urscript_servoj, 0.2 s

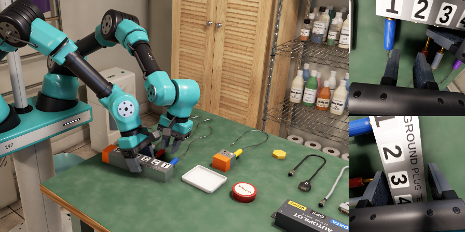R joints -21 52 96 -51 27 51, 723 -4 28, 33 7 -94, 21 -98 0, 66. L joints -14 60 61 -10 70 -57, 759 87 62, -13 -14 -98, -96 -22 16, 25. Camera 1470 -717 694, -59 68 -44, 75 66 2
servoj([-0.3678, 0.9140, 1.6805, -0.8924, 0.4756, 0.8896]) # right
rq_move(76) # right
servoj([-0.2495, 1.0411, 1.0605, -0.1728, 1.2257, -0.9926]) # left
rq_move(186) # left

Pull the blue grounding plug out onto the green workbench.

servoj([-0.3688, 0.9560, 1.5779, -0.8121, 0.5164, 0.7979]) # right
servoj([-0.2447, 1.1297, 0.8645, -0.1265, 1.3181, -1.0306]) # left
